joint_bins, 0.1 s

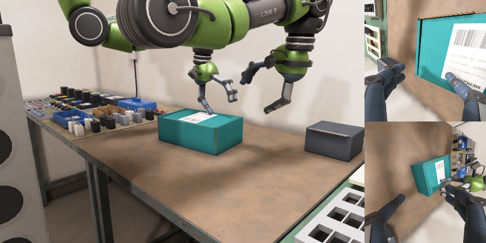R joints 13 0 104 5 -104 -99, 453 -195 187, 2 71 -71, 2 71 71, 80, tips 0 -49 145, 12 48 147, -12 48 147. L joints -25 11 84 -7 -99 -58, 501 -26 130, 7 -53 -85, -12 84 -53, 80, tips 0 49 146, 12 -48 147, -12 -48 147. Torso joints 807. Base. Camera -136 -575 299, 63 73 -26, 75 -66 -3

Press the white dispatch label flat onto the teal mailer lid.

128 128 128 128 128 128 162 128 128 128 128 128 128 128 128 128 132 125 131 128 128 124 162 128 128 128 128 128 128 128 128 128 128 128 128 128
